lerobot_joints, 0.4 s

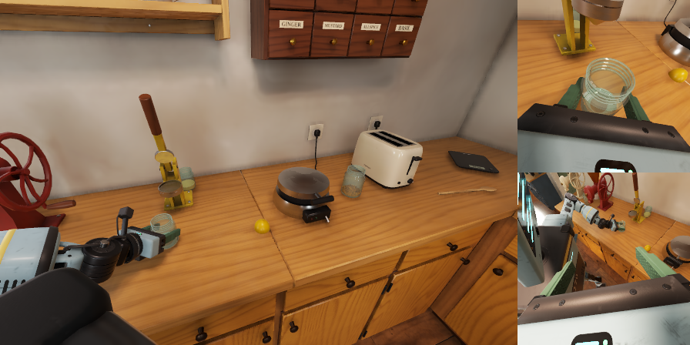R joints 115 33 -39 95 -49 90 -9, 312 -87 1482, -11 82 -56, 99 14 1, 110. L joints 95 100 -122 124 -20 -35 -73, 401 510 973, 88 15 -45, 17 -99 0, 65. Torso joints 505. Camera 111 41 1454, 77 39 -51, 46 -89 0
{"right_j1.pos": 115.1, "right_j2.pos": 33.5, "right_j3.pos": -39.2, "right_j4.pos": 95.4, "right_j5.pos": -48.8, "right_j6.pos": 89.6, "right_j7.pos": -9.3, "right_grip.pos": 100, "left_j1.pos": 94.7, "left_j2.pos": 99.9, "left_j3.pos": -121.8, "left_j4.pos": 124.2, "left_j5.pos": -19.8, "left_j6.pos": -35.2, "left_j7.pos": -72.9, "left_grip.pos": 59, "t1.pos": 504.5}

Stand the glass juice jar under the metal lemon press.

{"right_j1.pos": 115.1, "right_j2.pos": 33.5, "right_j3.pos": -39.2, "right_j4.pos": 95.4, "right_j5.pos": -48.8, "right_j6.pos": 89.7, "right_j7.pos": -9.3, "right_grip.pos": 100, "left_j1.pos": 94.2, "left_j2.pos": 100.9, "left_j3.pos": -121.7, "left_j4.pos": 123.7, "left_j5.pos": -19.9, "left_j6.pos": -36.1, "left_j7.pos": -71.8, "left_grip.pos": 50, "t1.pos": 504.6}
